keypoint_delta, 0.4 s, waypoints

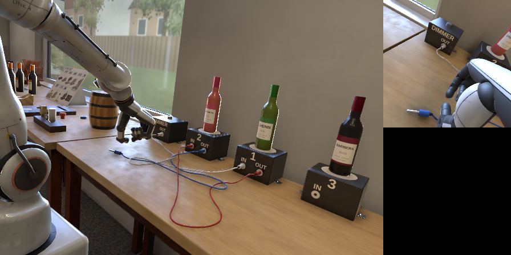R -202 294 922, -15 98 12, 65 0 76, 3, tips 24 49 155, 25 85 156, 9 61 105, -14 57 94, -30 56 85. Base. Camera 348, 3 21 98, 99 -13 0

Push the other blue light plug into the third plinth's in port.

R471524499494498489490498502t500499499i499500500m500500500r500500500l501500500 B500500500
